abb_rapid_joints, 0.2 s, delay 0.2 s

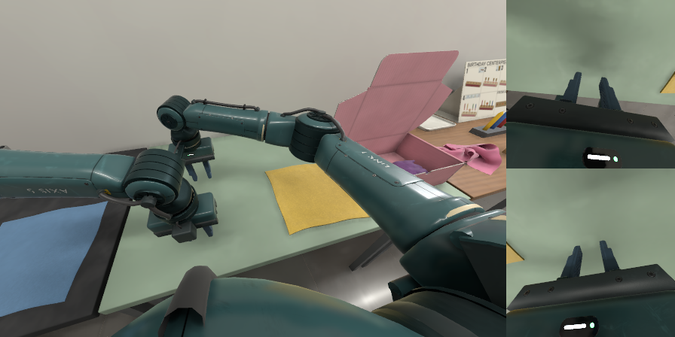R joints 86 2 -83 67 79 -97 68, 517 27 867, 5 -7 -100, 6 100 -7, 34. L joints 99 27 -99 128 -94 79 97, 325 43 866, 11 -7 -99, -6 -100 6, 34. Torso joints 299. Base. Head -16 42. Camera 110 -23 1234, 72 -20 -67, -27 -96 0
T_ROB_R: MoveAbsJ [85.8,2.1,-83.4,67.3,78.9,-96.7,67.5], vmax, fine, tool0;
T_ROB_R: g_MoveTo 33.7;
T_ROB_L: MoveAbsJ [98.6,27.3,-98.6,127.7,-93.9,78.9,97.4], vmax, fine, tool0;
T_ROB_L: g_MoveTo 34.1;
Set_torso [299.2];
Set_base [0.0,0.0,0.0];
Set_head [-16.0,41.9];

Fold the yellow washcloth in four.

T_ROB_R: MoveAbsJ [85.8,2.2,-83.4,67.5,78.9,-96.7,67.5], vmax, fine, tool0;
Set_base [-0.4,-14.6,0.0];
